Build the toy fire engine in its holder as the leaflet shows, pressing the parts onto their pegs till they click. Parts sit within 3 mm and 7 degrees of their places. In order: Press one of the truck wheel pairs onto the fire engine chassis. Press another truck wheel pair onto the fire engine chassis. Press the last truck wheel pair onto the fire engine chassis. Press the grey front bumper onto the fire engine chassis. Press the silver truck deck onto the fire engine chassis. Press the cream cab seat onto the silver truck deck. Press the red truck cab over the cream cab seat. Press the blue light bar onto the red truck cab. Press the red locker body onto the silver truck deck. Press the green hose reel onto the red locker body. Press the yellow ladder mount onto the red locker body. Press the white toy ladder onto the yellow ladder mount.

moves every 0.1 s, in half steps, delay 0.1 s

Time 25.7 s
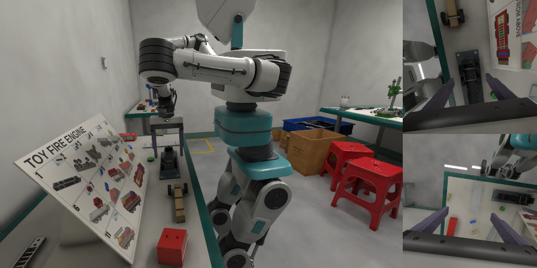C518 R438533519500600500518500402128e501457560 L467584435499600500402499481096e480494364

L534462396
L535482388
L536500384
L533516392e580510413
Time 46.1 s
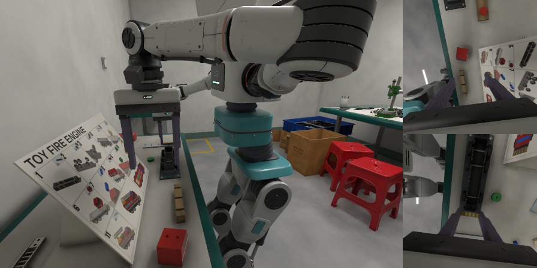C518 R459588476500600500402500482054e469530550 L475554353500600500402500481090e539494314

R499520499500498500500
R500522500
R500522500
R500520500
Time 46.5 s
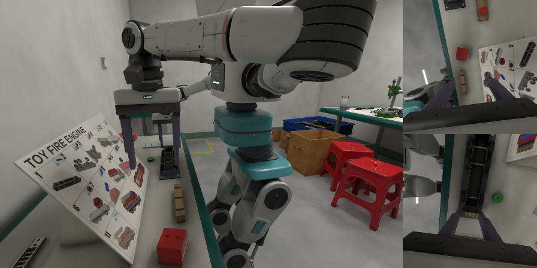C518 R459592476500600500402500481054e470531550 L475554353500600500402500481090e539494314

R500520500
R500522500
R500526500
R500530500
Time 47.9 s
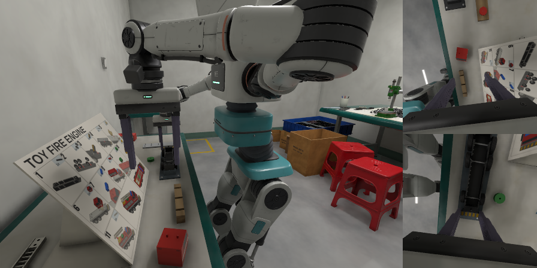C518 R459594476500600500402500481054e470533550 L475554353500600500402500481090e539494314

R500500500
hold
hold
hold
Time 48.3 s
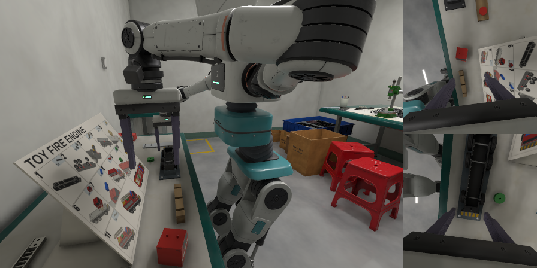C518 R459594476500600500402500481087e470533550 L475554353500600500402500481090e539494314

R499492501
R499480501
R497464503500494500500
R495452510500484500500
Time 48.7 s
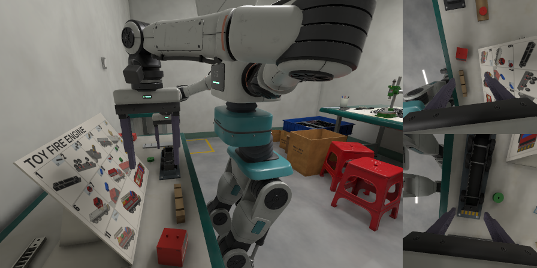C518 R459591476500600500402500481087e470532550 L475554353500600500402500481090e539494314

R491448520500470500500
R486450529500456500500
R482458539501442499500
R479468545501434499500
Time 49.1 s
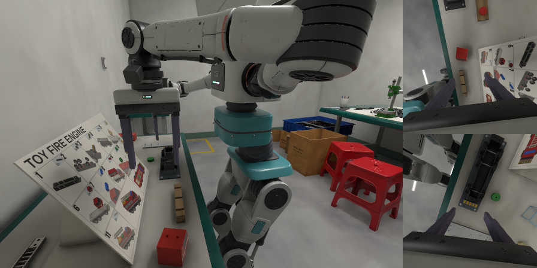C518 R456579482500600500414500449087e471524555 L475554353500600500402500481090e539494314

R476480547500432500500
R476488550500432500500
R476494553500432500500
R473500553500432500500
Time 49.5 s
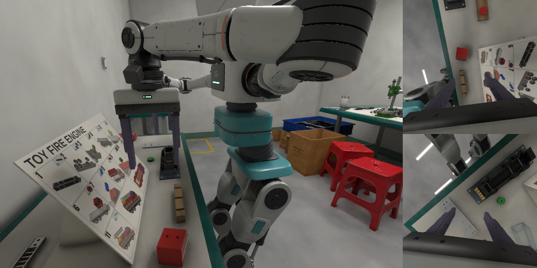C518 R451576492500600500445500416087e475520561 L475554353500600500402500481090e539494314

R473508553501432499500
R474514552503432500500
R477524546501438501500
R482534539500448500500
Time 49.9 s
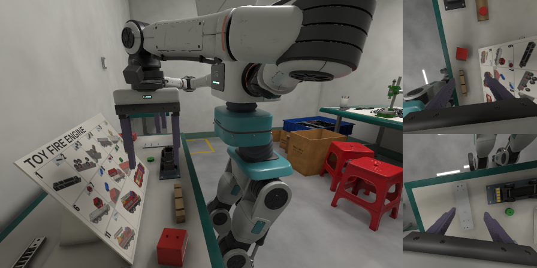C518 R445578503500600500494500400087e482518567 L475554353500600500402500481090e539494314

R488542528500462500500
R492544515501478501500
R496536507501490501500
R499524501
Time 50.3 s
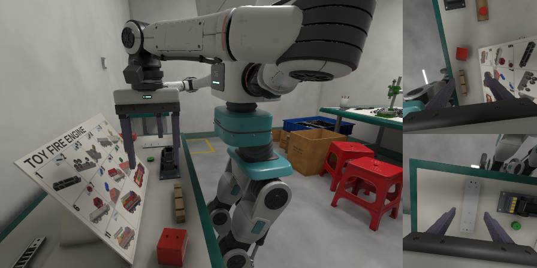C518 R443587509500600500519500402087e486520570 L475554353500600500402500481090e539494314

R500512500
hold
hold
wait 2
R500506500
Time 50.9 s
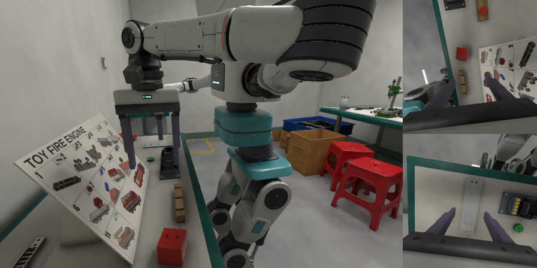C518 R443589509500600500519500402087e486521570 L475554353500600500402500481090e539494314

R501514499
R501526499
R500536500
R501540501
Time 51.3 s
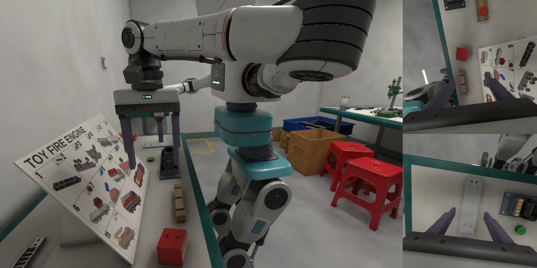C518 R443594509500600500519500402087e486522570 L475554353500600500402500481090e539494314

R501538501499500501500
R501530499
R500518500
R500508500
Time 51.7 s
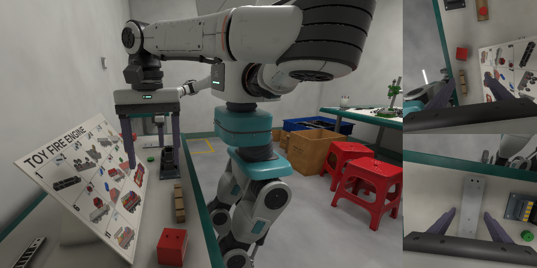C518 R443601509500600500519500402087e487524570 L475554353500600500402500481090e539494314

R500502500
hold
hold
R500500500500500500460
R500500500500500500460
R500500500500500500460
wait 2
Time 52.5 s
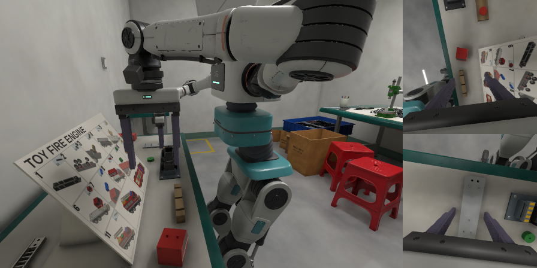C518 R443601509500600500519500402076e487524570 L475554353500600500402500481090e539494314

R500500500500500500460
R500500500500500500490
R500500500500500500490
R500496500500500500490
R500486500
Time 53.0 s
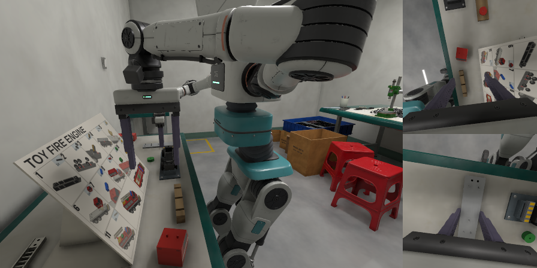C518 R443601509500600500519500402055e487524570 L475554353500600500402500481090e539494314

R500468497500502500500
R502448496500504500500
R505434487500512500500e490476498
R511428471500526500500
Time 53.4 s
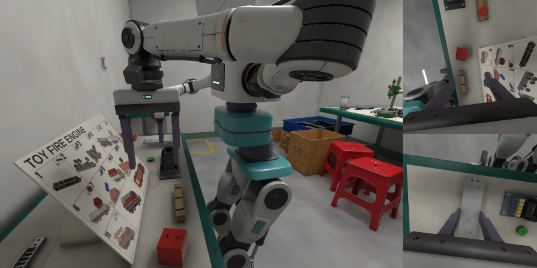C518 R444590507499600500514500401055e486521570 L475554353500600500402500481090e539493314

R517432451501542499500
R523442434500558497500
R528456424499566499500
R529470417500570500500
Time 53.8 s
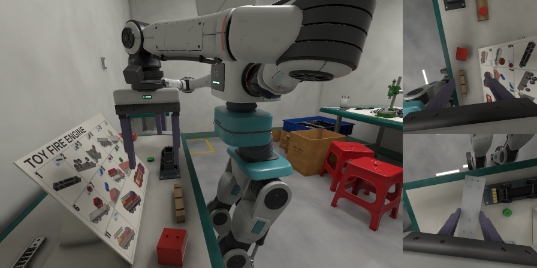C518 R449577494500600500474500404055e477520563 L475554353500600500402500481090e539493314

R530480412500570500500
R533492409499570499500e448510430
R534500408497572500500e451494431
R534502408497572500500e454494422
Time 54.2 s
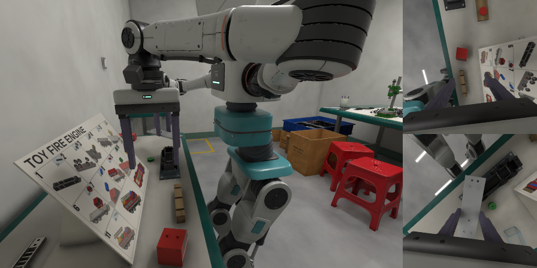C518 R455575476500600501433500426055e468522551 L475554353500600500402500481090e539493314

R531504410499568499500e460502420
R528512416499564499500e467494424
R523522431499554501500e478498438
R517530454499538501500e490514460
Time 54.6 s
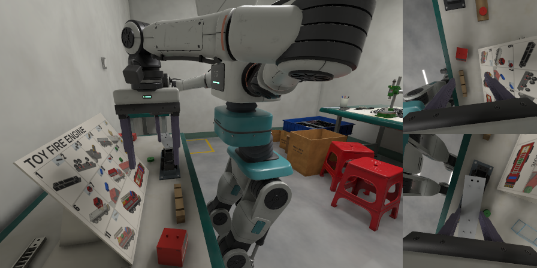C518 R462578456500600501404500472055e457521530 L475554353500600500402500481090e539493314

R511532473497522500500e498518477
R503526489
R500518497500502500500
hold
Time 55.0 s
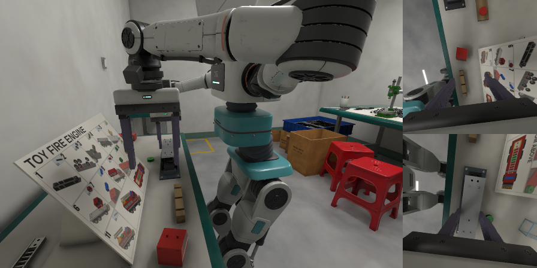C518 R463583452500600500402500482055e457524527 L475554353500600500402500481090e539494314

hold
hold
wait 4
R503502492
R505504482
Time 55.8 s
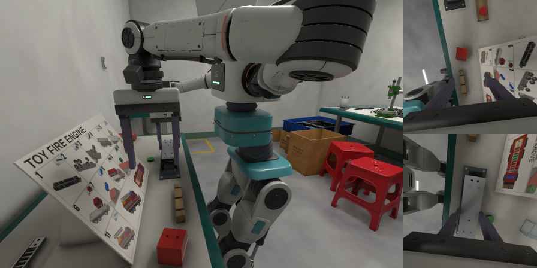C518 R463584452500600500402500482055e457524527 L475554353500600500402500481090e539494314

R505504479
R503504480
R502508487
R502512496
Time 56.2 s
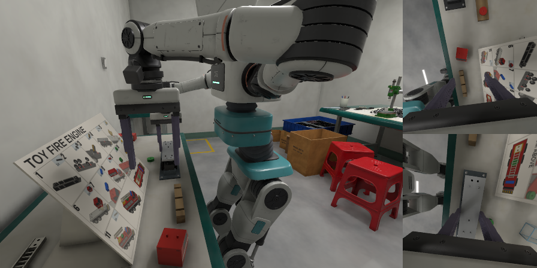C518 R464585448500600500402500482055e456525522 L475554353500600500402500481090e539494314

R500514500497502500500
R500518500
R500522500500500500500
R500526500
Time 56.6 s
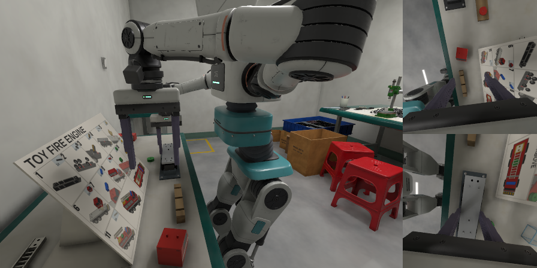C518 R464588447500600499402500482055e457526522 L475554353500600500402500481090e539494314

R500526500
R501530501
R501532501
R500530503
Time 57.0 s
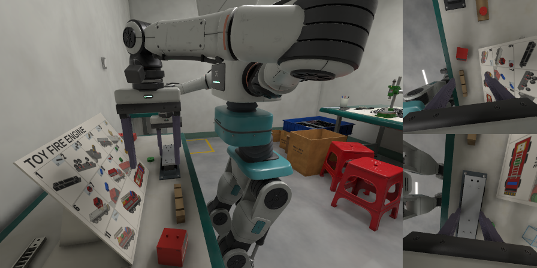C518 R465589447500600499402499482055e457527522 L476554353500600500402500481090e539493314

R500520503
R501512501
R501510501
hold
hold
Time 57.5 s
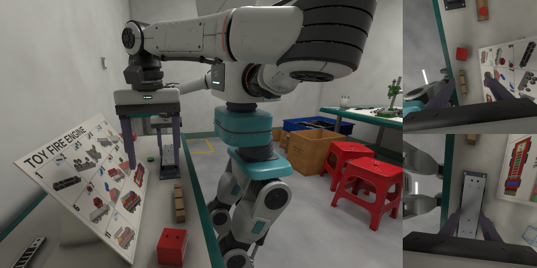C518 R465589447500600499402500482055e457527522 L475554353500600500402500481090e539494314

hold
R501504501501500499515
R501500501
hold
hold
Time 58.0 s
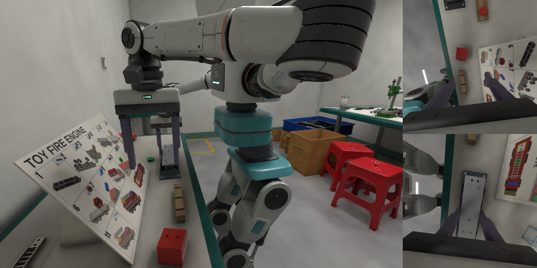C518 R465589447500600499402500482069e457527522 L475554353500600500402500481090e539494314

hold
R497498500
R497490500
R499480501
R491466505499504501500
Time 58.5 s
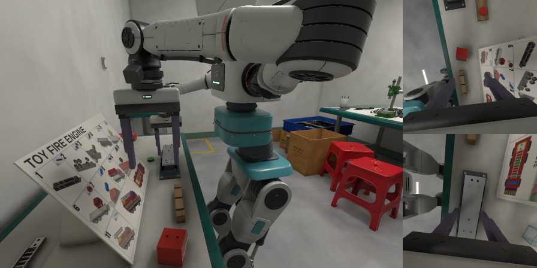C518 R464587448500600500402500482070e457526522 L475554353500600500402500481090e539494314

R478456512497508500500
R453456525497516500500
R429462539496524498500
R412474550494532500500
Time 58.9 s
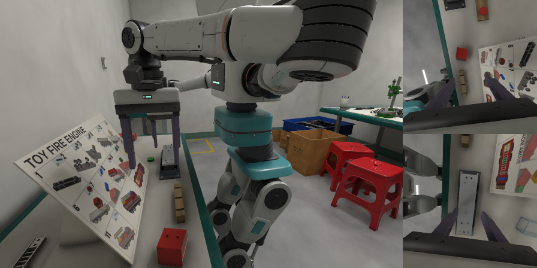C518 R459579451500600498401500489070e457522526 L475554353500600500402500481090e539494314

R402486554494536500500
R396496556493536501500
R395500558493536501500
R395500558494536503500
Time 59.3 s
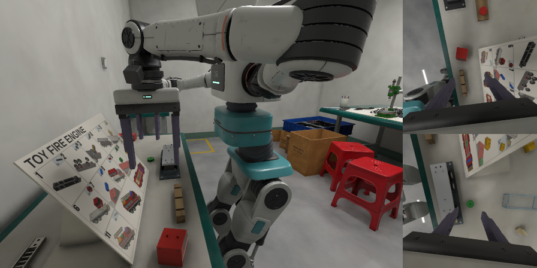C518 R438575462499600493401500515070e460519538 L475554353500600500402500481090e539494314

R395500558494536503500
R395500558493536504500
R395500558494536505500
R394504556496536507500
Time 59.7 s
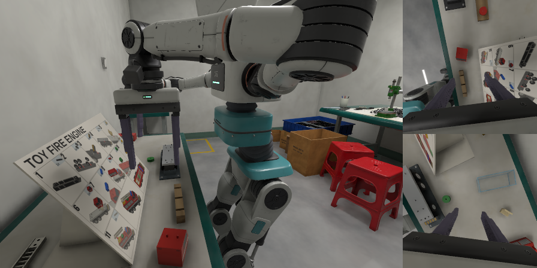C518 R414575475496599488409502542070e462519542 L475554353500600500402500481090e539494314

R396510553496536507500
R405522548494532505500
R417534540497528506500
R438544525498520504500
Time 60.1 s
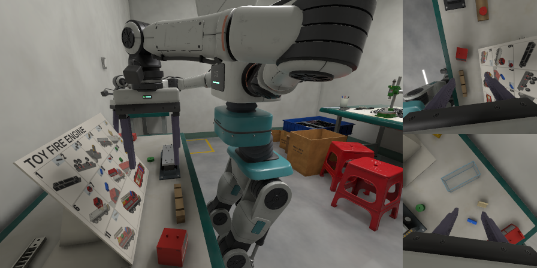C518 R392578487490598486424501565070e460518539 L475554353500600500402500481090e539494314

R461548512498512504500
R482538501
R493524496
R497512497
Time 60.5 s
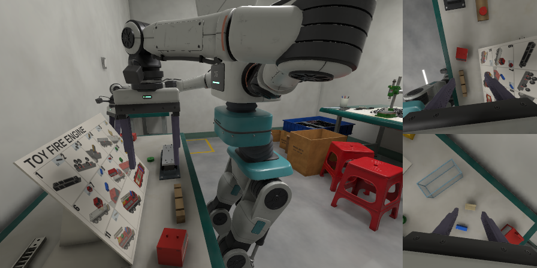C518 R382587491487598486431501572070e459521534 L475554353500600500402500481090e539494314

hold
hold
hold
hold
R500508497
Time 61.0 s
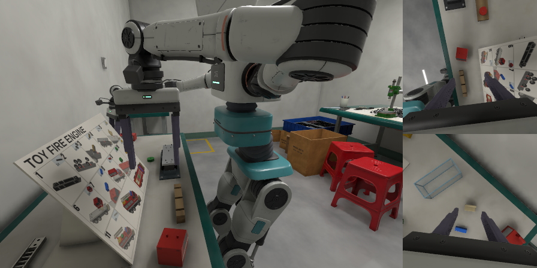C518 R382588491486598486431501572070e459522533 L475554353500600500402500481090e539494314

R497516497
R493526496
R492536494
R492540494
